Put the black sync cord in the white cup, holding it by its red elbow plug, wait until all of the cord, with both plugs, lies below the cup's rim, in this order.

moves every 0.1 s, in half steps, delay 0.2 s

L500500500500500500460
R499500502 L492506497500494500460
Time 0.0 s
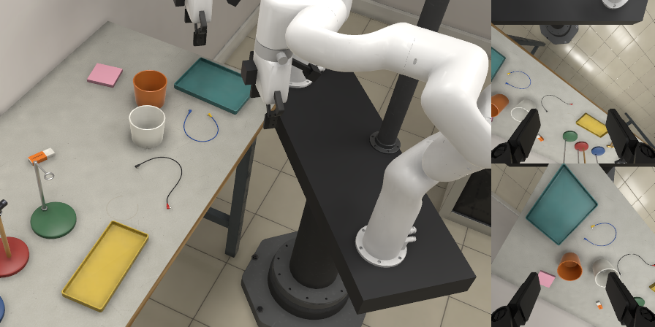C547 R494745587500600500527500404089e566679666 L534730503500600500528500404089e630680459

R498500506 L478514493500486500460
R497500512 L460528489500472500460
R495500516 L445540486500462500463
R494500520 L428556483500450500500
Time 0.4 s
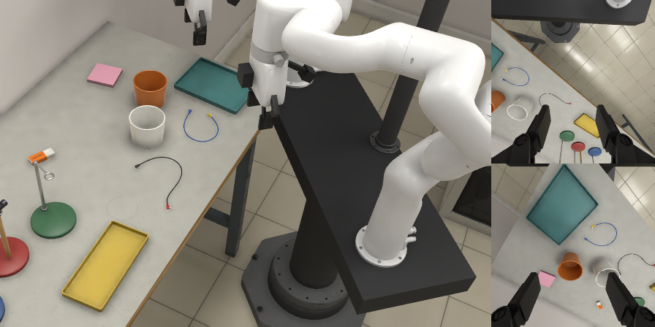C547 R494745588500600500528500404089e567679667 L530732502500600500537500407045e628679461

R491500525 L412568478500438500500
R492500528 L406580476500432500500
R492502528 L405586475501430503500
R492500528 L409590475501430503500
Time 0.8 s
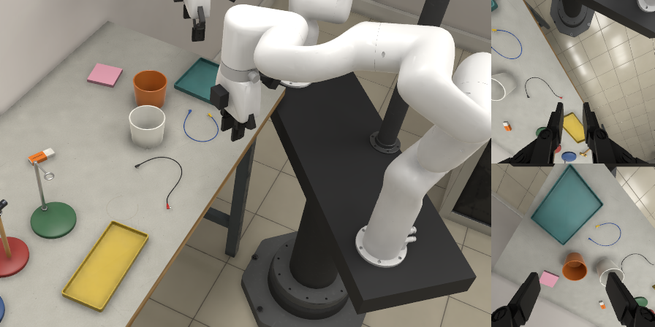C547 R492745593500600500527500404089e567680669 L514745498501600500570499428028e617675473

R492500528 L413594476501428503500
R492500528 L420604480499428502500
R493500526 L429606481501428503500
R491498525 L439602485501434503500
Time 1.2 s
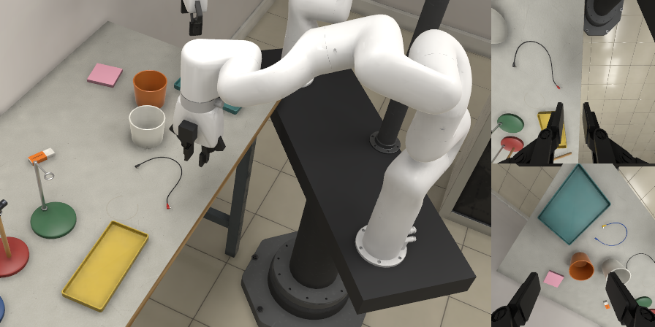C547 R491745599500600500527500404089e569681672 L497764494501600500595499470028e600677487

R492500523 L455594485501442503500
R495500518 L469574492500456504500e453526537
R496500514 L482556495501468503500
R497500508 L491536499499480502500
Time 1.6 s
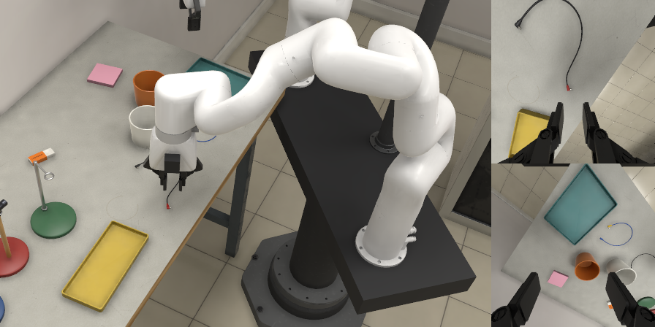C547 R490745603500600500527500404089e570682674 L487782491501600500600499509028e586682497

hold
hold
L499500502
hold
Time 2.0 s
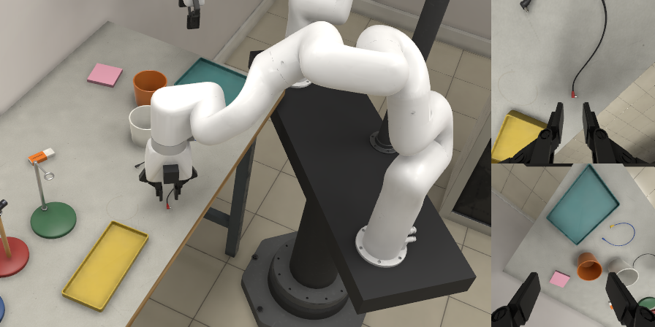C547 R489745604500600500527500404089e570682674 L486787491500600500598500518028e584684499

hold
hold
L500512500
L502526501
L502540501500498500500
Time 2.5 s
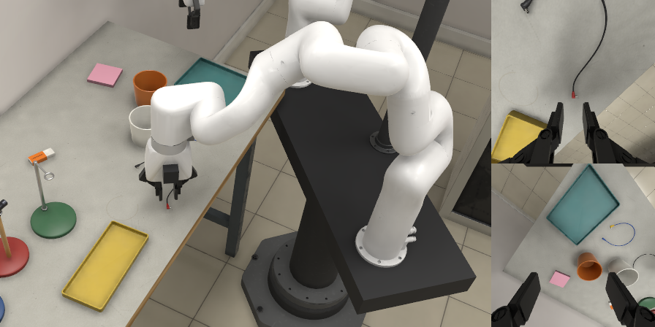C547 R489745604500600500527500404089e570682674 L485787491500600500598500518028e583684499

L499540502
L500536500
L503530499
L500518500
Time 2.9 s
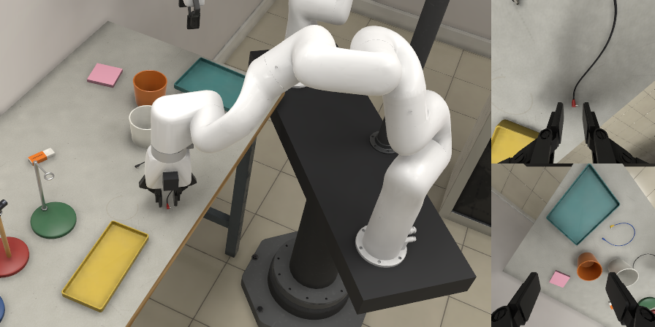C547 R489745604500600500528500404089e570682674 L486795491500600500598500519028e580686501

L499512502
hold
hold
L501502498500500500472
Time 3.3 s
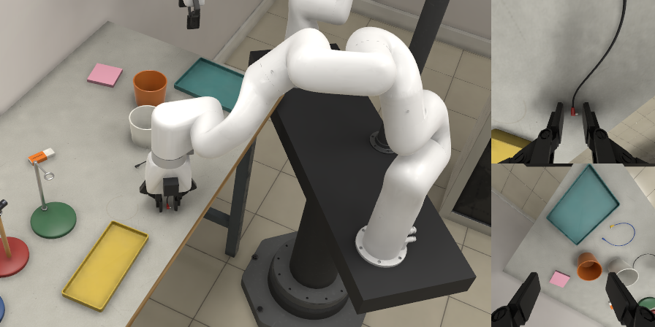C547 R489745604500600500527500404089e570682674 L486797491500600500598500519028e579687501

hold
hold
hold
hold
